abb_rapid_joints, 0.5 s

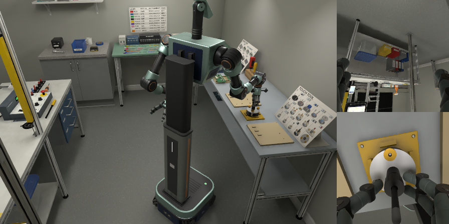R joints 26 1 71 0 -98 137, 549 -247 966, -2 -2 -100, -74 -67 3, 30, tips 0 -24 145, 12 23 147, -12 23 147. L joints -41 7 102 1 -111 84, -27 299 882, -76 10 -64, -14 -99 0, 126, tips 0 75 145, 12 -74 147, -12 -74 147. Torso joints 920. Base. Camera -1155 -889 1964, 61 58 -54, 68 -73 -1
T_ROB_R: MoveAbsJ [25.5,0.6,71.3,-0.5,-97.8,137.2], vmax, fine, tool0;
T_ROB_R: g_MoveTo 30.4;
T_ROB_R: Set_thumb [0.0,-24.2,145.5];
T_ROB_R: Set_index [11.5,23.3,146.6];
T_ROB_R: Set_middle [-11.5,23.4,146.7];
T_ROB_L: MoveAbsJ [-40.7,7.5,102.4,1.5,-111.1,84.1], vmax, fine, tool0;
T_ROB_L: g_MoveTo 126.1;
T_ROB_L: Set_thumb [0.0,75.1,145.5];
T_ROB_L: Set_index [11.5,-74.1,146.5];
T_ROB_L: Set_middle [-11.5,-74.1,146.5];
Set_torso [920.3];
Set_base [0.0,0.0,0.0];

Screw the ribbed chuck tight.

T_ROB_R: MoveAbsJ [23.9,0.2,73.7,-1.6,-96.9,71.3], vmax, fine, tool0;
T_ROB_R: Set_index [11.5,23.6,146.5];
T_ROB_R: Set_middle [-11.5,23.1,146.6];
T_ROB_L: MoveAbsJ [-40.6,7.5,102.3,1.5,-111.2,84.1], vmax, fine, tool0;
Set_base [0.1,0.0,0.0];
